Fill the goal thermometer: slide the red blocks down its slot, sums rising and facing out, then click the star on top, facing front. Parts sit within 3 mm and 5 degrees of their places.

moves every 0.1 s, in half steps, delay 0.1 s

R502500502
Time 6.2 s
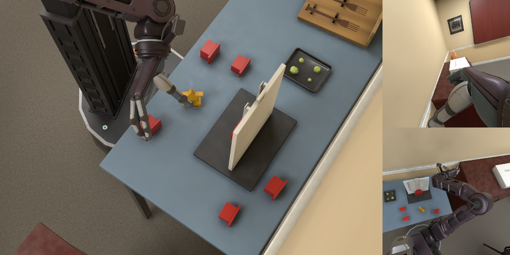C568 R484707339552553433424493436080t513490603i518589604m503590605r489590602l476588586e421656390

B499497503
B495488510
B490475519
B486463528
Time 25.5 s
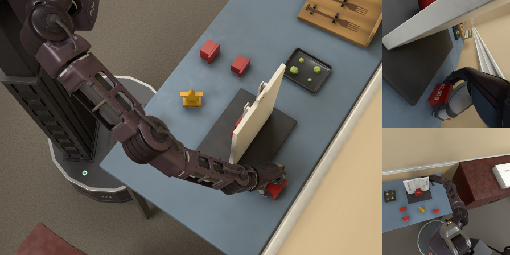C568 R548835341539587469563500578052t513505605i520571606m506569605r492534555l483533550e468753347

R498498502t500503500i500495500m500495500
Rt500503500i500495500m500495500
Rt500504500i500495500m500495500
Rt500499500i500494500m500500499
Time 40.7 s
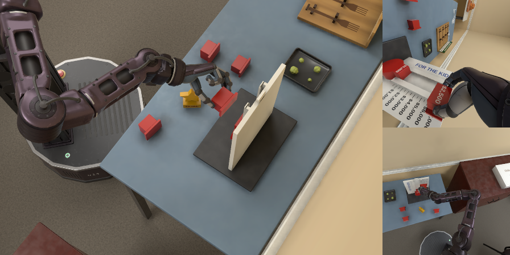C568 R512765384565552444564502577040t513508605i520561605m505561605r492535547l482535543e420721349

R533440535501484494500
R537462510501492496500
R540484488500496498500
R540494478
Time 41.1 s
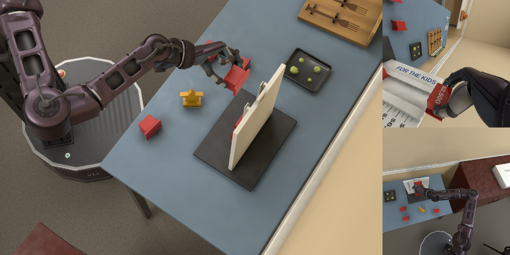C568 R519757387570550450558500581040t513508605i520561605m505561605r492535547l482535543e424722350

R525498484
R509498495
hold
Rt500525495m500488496r500501499
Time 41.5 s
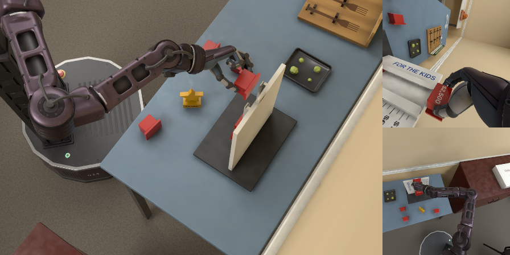C568 R523756385571550450558500582040t513508605i520561605m505561605r492535547l482535543e425723350

hold
R507502497498502500500
R517504493496504501500
R522506491
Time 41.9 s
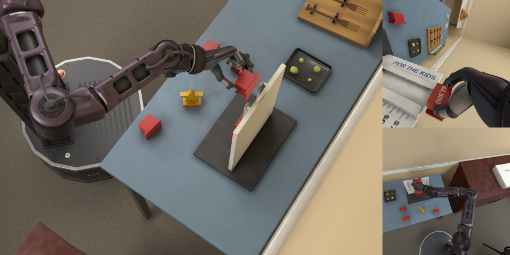C568 R524757384570550448559501581040t512508604i520561605m506561605r492536547l482535543e426724351

R515506496
R504508499
R500514500
R500520502
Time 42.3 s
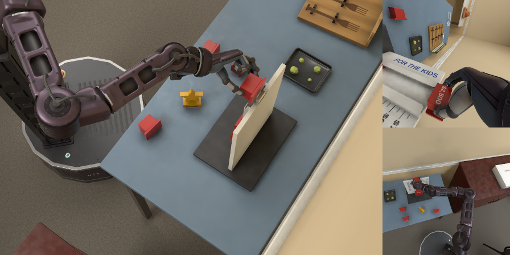C568 R526759383569550448559501580040t512508604i520561605m506561605r492536547l482535543e427725351

R500524502
R500532502
R498544502t502525495
R498558502
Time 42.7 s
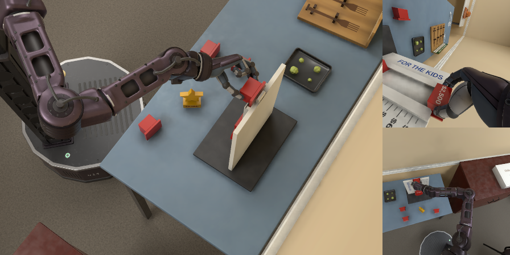C568 R526766383569550448559501581040t512508604i520561605m506562605r492536547l482535543e428727352

R498566502
R500572502e513526510
R500576502e513526510
R498576502
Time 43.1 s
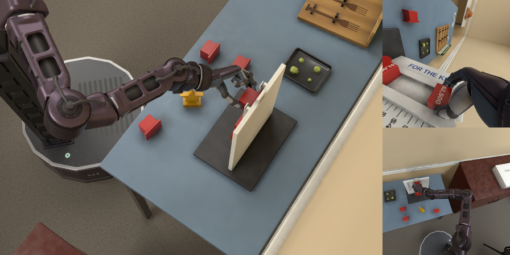C568 R526780383570550448559501581040t512508604i520561605m506561605r492536547l482535543e430732354

R498574502t503526496
R497574504
R498574502
R498568502
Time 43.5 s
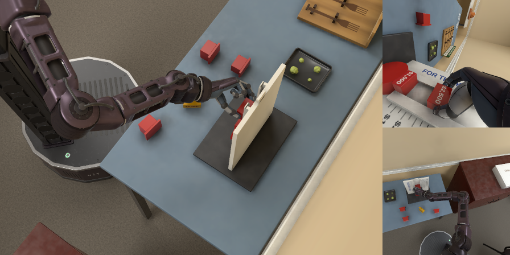C568 R526794383569550448559501581040t513508604i520561605m506561605r492536547l482535543e431738356

R498562502
R500548502
R500534502
R500518502
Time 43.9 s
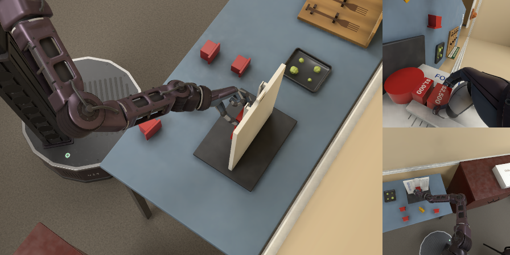C568 R526806383570550448559501581040t513508605i520561605m506561605r492536547l482535543e432747360

R498508502
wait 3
Rt501513499i500493499m500494499
R497500504t501500500i501500500m500499500
Rt500498500i500502500m500502500
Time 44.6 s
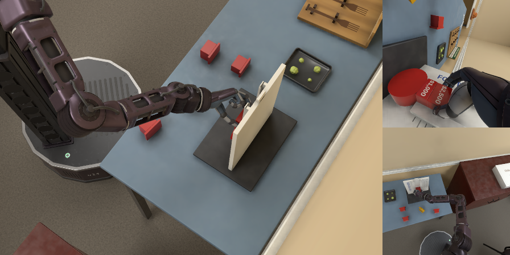C568 R526807383570550448559501581041t513508605i520562605m505562605r492536547l482535543e432748360

R493500507t500496500i500504500m500504500
R477498517t500492500i499513500m500513500r500499501l500500501
R461498530t500487500i500518500m500518500r500498505l500499504
R463502543502500500500t500494500i500514500m500514500r500499504l500499503
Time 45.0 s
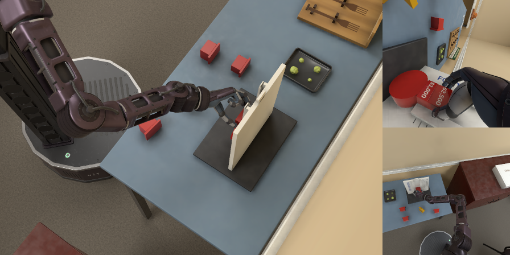C568 R523807385569550448559501581057t513501605i520571606m505570606r492536547l482535543e431748359

R477510555r500498504l501499505
R501520575504498503500t500503500i500501500r500499504
R518530594505496505500l501499503
R528534607507496505500r500501503
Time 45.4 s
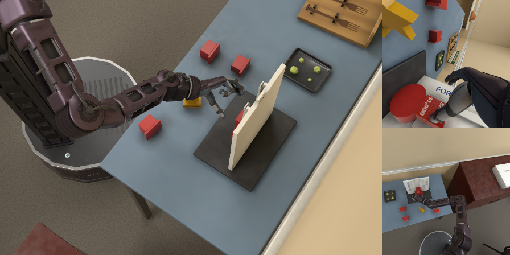C568 R520810397569552450559500581071t513497605i520581606m506581606r492533553l482533548e434754364

R529534614508496503500r500500502l500500501e548546568
R527532615508498503500l500500501
R521530614507498505500
R511538611507498509500
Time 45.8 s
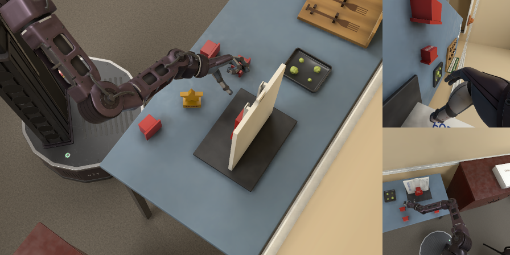C568 R526817420569556454557498582070t513498605i520581606m506581606r492533555l482533550e443763379

R505542602504496511500
R498542579502498510500
R496532554501498508500
R494518527
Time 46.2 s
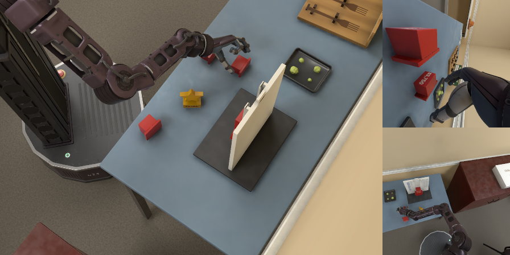C568 R527825437566561456556499583070t513498605i520581606m506581606r492533556l482533550e446768390

R497506510
hold
hold
hold
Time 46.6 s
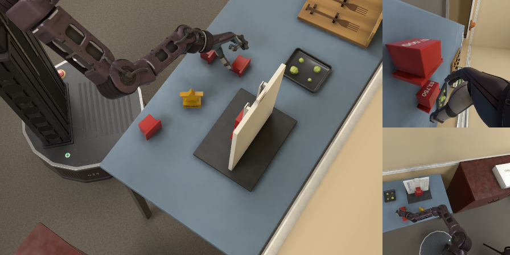C568 R526827440565563457555500583070t513498605i520581606m506581606r492533556l482533550e447770393

R500514500t500504500i500496500m500496500
R500528500
R500534502i500496500m500496500
R500528502t499503500i500496500m500495500
R498518502t499504500i500496500m500495500
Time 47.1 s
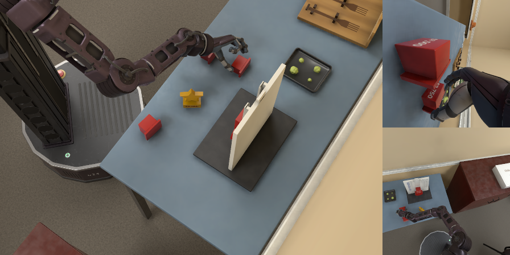C568 R527832440565563457555500583062t513502605i520576606m505577606r492533556l482533550e446772396

Ri500496500m500495500
R498500502t500503500i500496500m500495500
Rt500503500i500496500m500495500
Rt500503500i500496500m500495500
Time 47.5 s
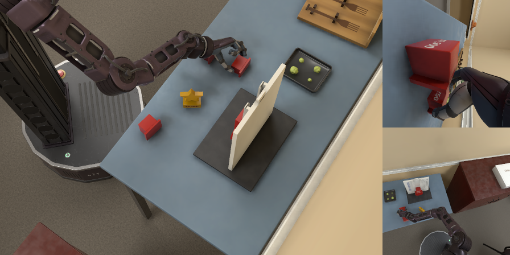C568 R526834440565563457555500583053t512505605i520572606m505571606r492533556l482533550e446773397

Rt500503500i500496500m500495500
Rt500503500i500496500m500494500
Rt500503500i500495500m500494500
Rt500499500i500495500m500499500
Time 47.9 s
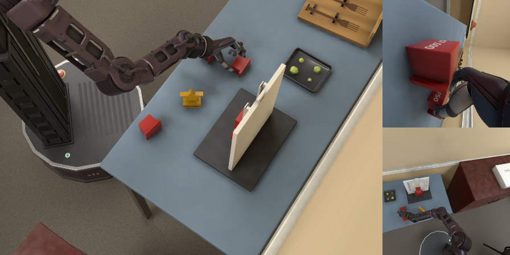C568 R526834440565563457555500583045t512508605i520566606m505565606r492533556l482533550e446773397

Ri500494500
Rt500501500i500499500m500498499
Rt501512499i500496499m500493498r500501499l500500499
Rt501522497i499493498m500489497r500500497l500500498
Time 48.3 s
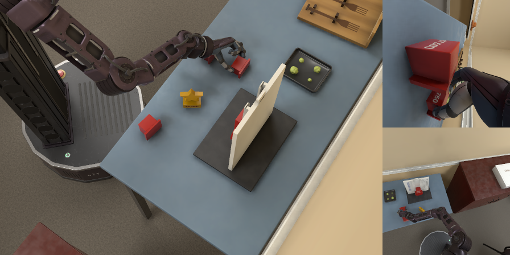C568 R526834440565563457555500583043t513507605i520563606m505563605r492534555l482533550e446773397

R500494500t502526495i499489497m499488496
R500476502m499488496l501500498
R500452500t502526495i499487498m499486496r500500498l501501498e512474472
R497430491t501525495r500500498e515462456
